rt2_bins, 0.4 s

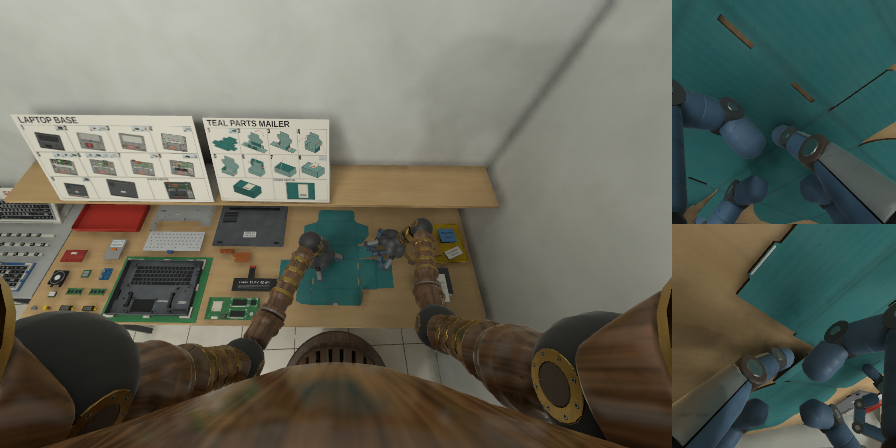R 567 -179 18, 0 53 -85, 1 85 53, 14, tips 0 1 178, 34 0 132, 0 34 132, -34 0 132. L 528 59 19, 14 -11 -98, 3 99 -11, 11, tips 0 -3 177, 34 0 132, 0 -34 132, -34 0 132. Base. Head 0 60. Camera 99 -1 1109, 50 0 -87, 0 -100 0

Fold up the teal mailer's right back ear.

0 128 136 133 156 127 128 236 128 127 129 128 128 128 128 128 128 128 128 128 128 128 128 128 128 128 214 128 131 129 128 128 128 128 128 128 128 128 128 128 128 128 128 128
